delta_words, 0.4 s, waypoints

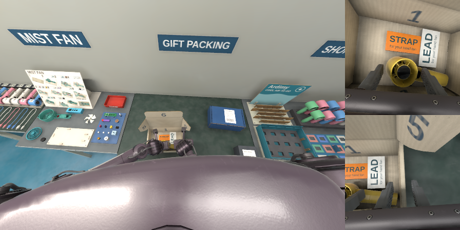R 71 753 231, 7 89 46, 99 -10 5, 36. L -63 792 215, 15 94 32, 98 -17 5, 75. Base. Head -6 60. Camera 1639, 0 87 50, 100 0 0

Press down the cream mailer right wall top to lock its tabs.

R right 4 down 48 away 25 tipaway 0 L away 1 tipleft 1 B500499500 E500500
